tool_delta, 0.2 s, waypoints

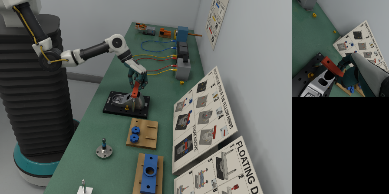R 12 567 854, -2 96 -27, 100 0 -7, 19, tips 16 29 124, 24 63 125, 6 63 125, -10 43 56, -22 42 51. Base. Camera 1511, 6 59 81, 100 -10 0

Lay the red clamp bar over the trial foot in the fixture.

R501501503500500500485t501520494i499491497m500490496r500499500l500500500 B500500500
